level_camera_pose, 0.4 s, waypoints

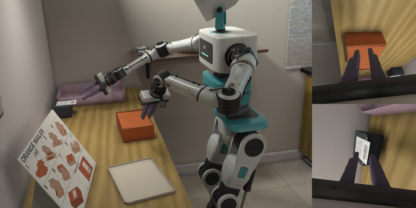R -470 645 1979, -89 43 -14, 42 90 6, 28. L -76 603 1505, -32 81 49, -89 -8 -45, 22. Base. Camera 1554, -2 34 94, 100 5 0
R382661745411543486542590506028 L481651626468581549411492455022 B500500500

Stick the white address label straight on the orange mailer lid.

R376664743411542486542591506028
